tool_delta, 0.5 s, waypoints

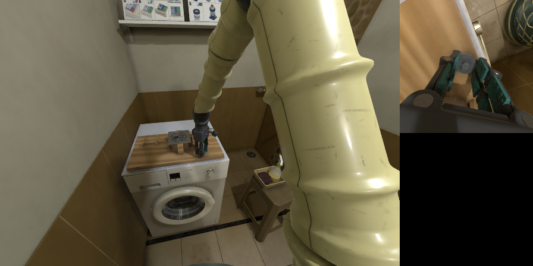R 9 499 580, 1 100 0, -51 0 -86, 32. Camera 564, 0 55 83, 100 0 0

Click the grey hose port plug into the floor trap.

R500500508500500500490
